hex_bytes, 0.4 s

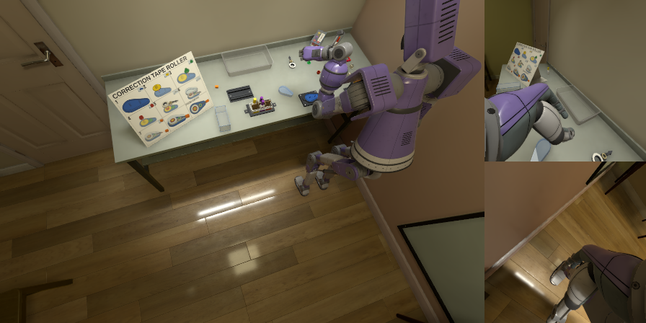R 920 1507 726, -33 86 40, 27 49 -83, 96, tips 15 -12 123, 21 106 124, 4 106 125, -13 107 122. L 372 866 967, -6 75 66, 100 1 7, 11, tips 15 -28 124, 15 -65 126, 6 -43 74, -10 -41 66. Base. Camera 1917, 5 93 37, 100 -5 0

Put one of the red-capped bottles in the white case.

800800800800800800000800800800800800800800800800800800800ABCC07A4D4ED7F0B8EE28800800800800800800800800800800800800800800800
